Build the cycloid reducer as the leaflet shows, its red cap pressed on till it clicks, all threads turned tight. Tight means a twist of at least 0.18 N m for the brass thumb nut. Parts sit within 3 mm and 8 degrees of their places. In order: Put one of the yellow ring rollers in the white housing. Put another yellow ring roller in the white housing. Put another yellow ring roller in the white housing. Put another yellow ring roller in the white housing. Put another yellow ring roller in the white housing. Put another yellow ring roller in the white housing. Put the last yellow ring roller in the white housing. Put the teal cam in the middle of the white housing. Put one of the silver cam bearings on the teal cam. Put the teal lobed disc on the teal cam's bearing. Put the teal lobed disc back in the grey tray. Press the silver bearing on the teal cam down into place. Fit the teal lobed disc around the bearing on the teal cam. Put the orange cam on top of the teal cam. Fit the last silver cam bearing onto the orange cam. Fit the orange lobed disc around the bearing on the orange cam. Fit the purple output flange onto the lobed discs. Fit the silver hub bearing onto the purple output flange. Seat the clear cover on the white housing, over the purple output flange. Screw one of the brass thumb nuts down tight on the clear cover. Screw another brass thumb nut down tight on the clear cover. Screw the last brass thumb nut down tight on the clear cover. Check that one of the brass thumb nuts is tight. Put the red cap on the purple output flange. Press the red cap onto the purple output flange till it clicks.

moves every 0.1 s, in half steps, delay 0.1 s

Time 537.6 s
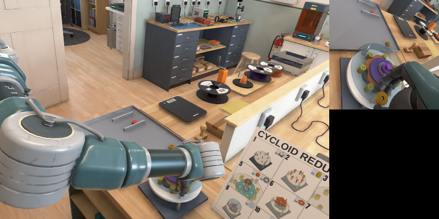C530 R528634373500600500494500600024t515526624i524565625m506566625r490543556l478541551e466558312

R498498501500388500500r500498507l501498506
R498498501500386500500m501501500l500499504
R498498499499386502500r500500504l500500502
R498498499498386501500r500500502l500500502e550514579
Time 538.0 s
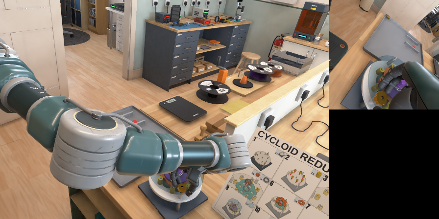C530 R528634373501600501427500569032t515523624i524570625m506570625r490540562l479539556e478562325

R496498499498386499500r500500502l501499503
R498496499498386499500r500500502
R498498499498386499500
R498498499498386499500
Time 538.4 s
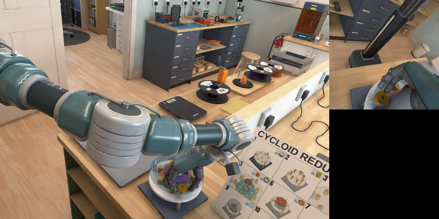C530 R528634373500600502400500495032t515523624i524570625m507570625r490540565l479539559e486564338

R498500499498386499500
R498498499498386499500e501488498
R498498501498386499500
R496498501500386500500
